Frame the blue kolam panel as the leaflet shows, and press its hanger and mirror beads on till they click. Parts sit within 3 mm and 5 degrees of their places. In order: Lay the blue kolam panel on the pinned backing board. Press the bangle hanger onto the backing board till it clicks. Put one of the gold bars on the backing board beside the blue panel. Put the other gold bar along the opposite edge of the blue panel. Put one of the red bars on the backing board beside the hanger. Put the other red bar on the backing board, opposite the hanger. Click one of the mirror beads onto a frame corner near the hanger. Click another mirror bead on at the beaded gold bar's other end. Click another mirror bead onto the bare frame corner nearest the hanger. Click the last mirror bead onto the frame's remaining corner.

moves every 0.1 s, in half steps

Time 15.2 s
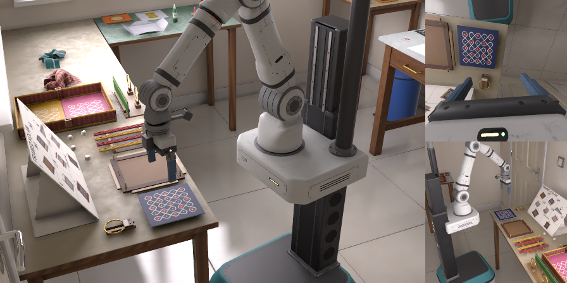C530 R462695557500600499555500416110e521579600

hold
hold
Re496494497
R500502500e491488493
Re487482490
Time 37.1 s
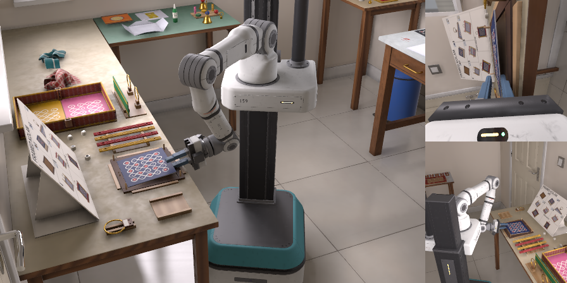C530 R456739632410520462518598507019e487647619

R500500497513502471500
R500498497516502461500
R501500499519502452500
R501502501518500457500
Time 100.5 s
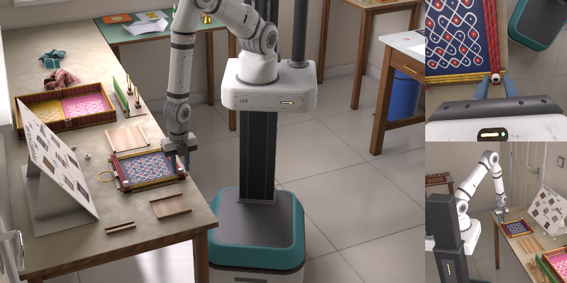C530 R469738620499600500593501537032e487591643

R446452521500524500500
R412468534499538499500
R387488544501548499500
R372500549501554499500
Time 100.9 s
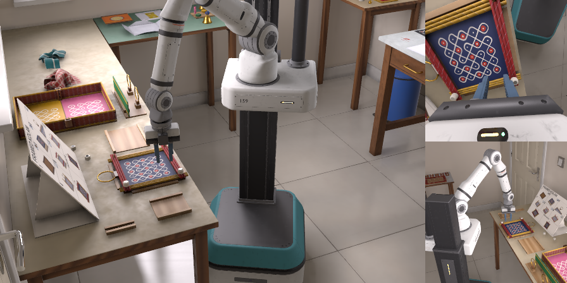C530 R452731627500600500599500512032e480588653

R371502547500556500500
R372502549501556501500
R374502550501556501500
R372502549501554501500
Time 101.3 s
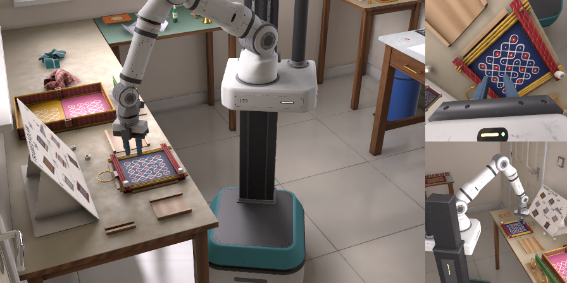C530 R425731637501600500596499471032e467595663

R372502549501554501500
R373502547501554501500
R376502547500554500500
R387502544499550501500
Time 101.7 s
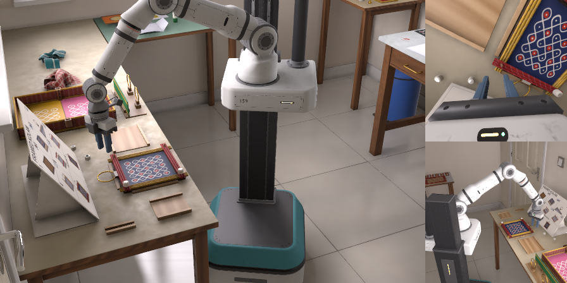C530 R398731647501600500577499436032e455606671

R404502537500542503500
R433500526501528501500
R460500515501518501500
R483500506
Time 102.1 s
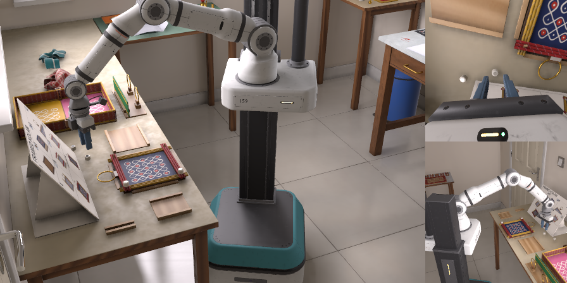C530 R382732653501600500560499420032e450615676

hold
hold
hold
hold
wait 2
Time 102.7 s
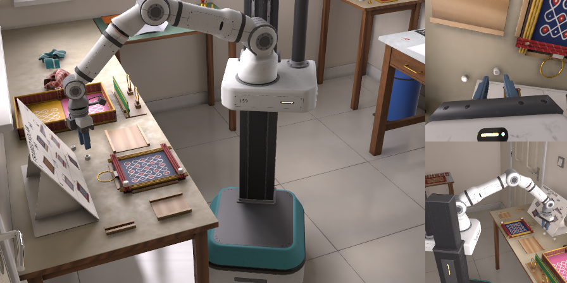C530 R382731653500600500559500419032e449615676

R499510499
R499522499
R500536497
R500544497
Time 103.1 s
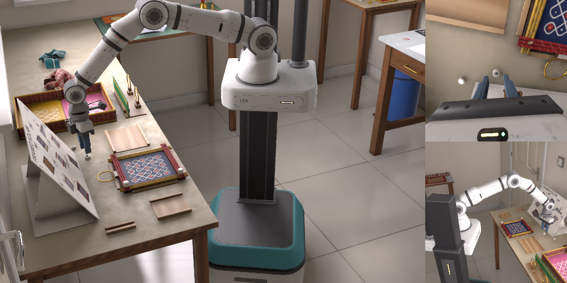C530 R381737652500600500559500420032e448618675

R501542499
R500534500499500501500
R500524500
R500520500
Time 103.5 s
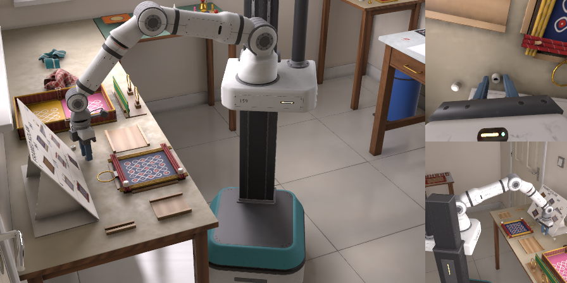C530 R382744652500600500559500420032e447623675

R500512500
hold
hold
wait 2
R500498500500500500468
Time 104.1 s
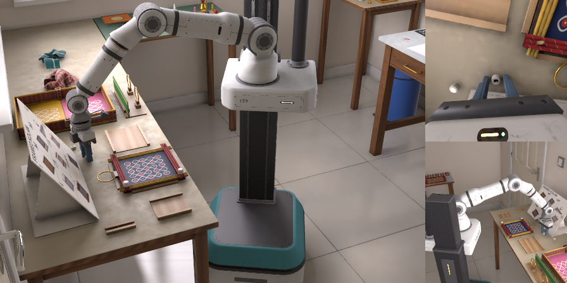C530 R382745652500600500559500420032e447624675

hold
R500500500
hold
hold
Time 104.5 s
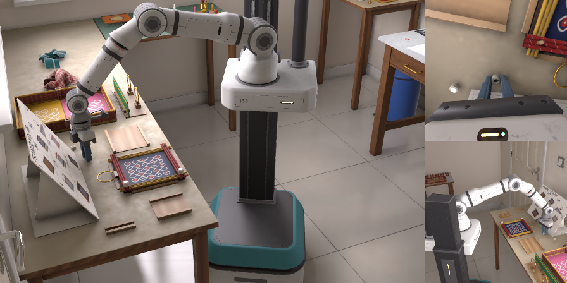C530 R381745652500600500559500420019e447624675

hold
R500494500
R500484500
R506464500
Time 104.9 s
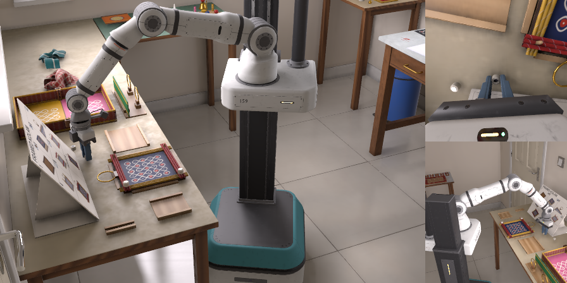C530 R382743652500600500559500420019e447623675

R517444496
R545446489
R581466482501500499500
R598486478
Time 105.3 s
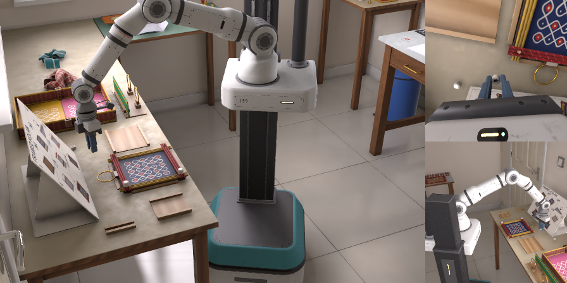C530 R391734650500600500559500419019e452610674

R592496478
R570500485
R546500491
R525500496
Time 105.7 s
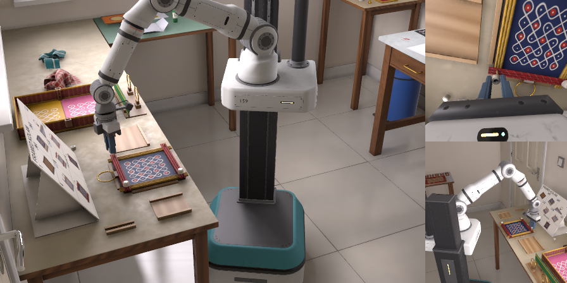C530 R406734647500600500559500419019e458602670

hold
R503500500
hold
hold
hold
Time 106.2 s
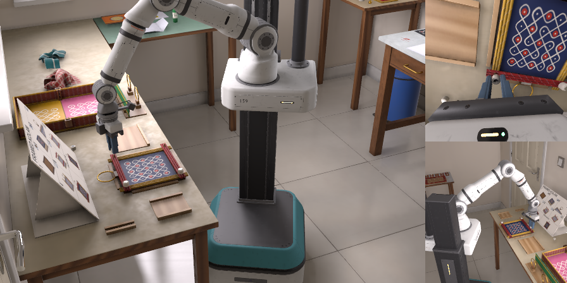C530 R408734647500600500559500419019e458602670

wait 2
R496506502
R494514503
R496520502
R497520500
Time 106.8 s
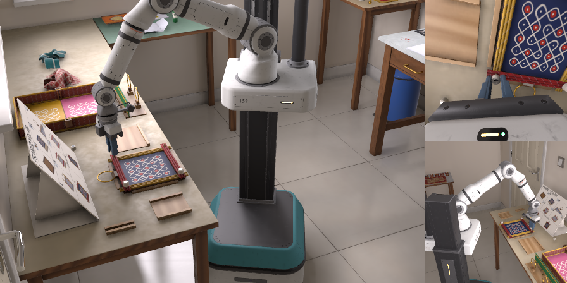C530 R407736647501600500559500419019e457604670

R500518500
R500518500
R500516500
R500516500
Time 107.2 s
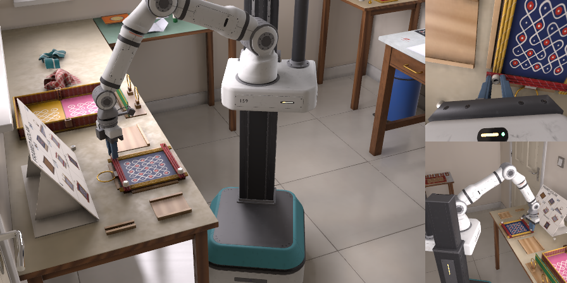C530 R407739647500600500559500419019e456606669

R500522500
R500526500
hold
R500524500
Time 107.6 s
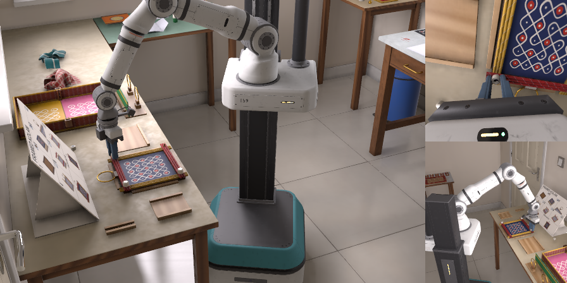C530 R407739647500600500559500420019e456607669

hold
R501524501
hold
hold
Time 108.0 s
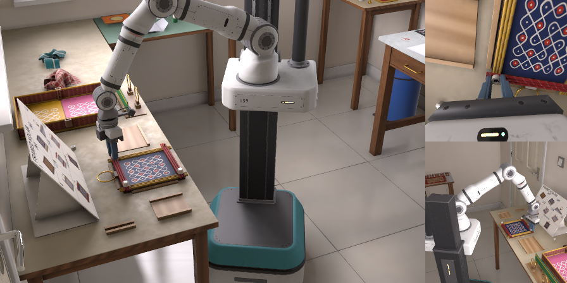C530 R407740647500600500559500420019e456607669

R500510500
R500500500501500499513
R500498500
hold
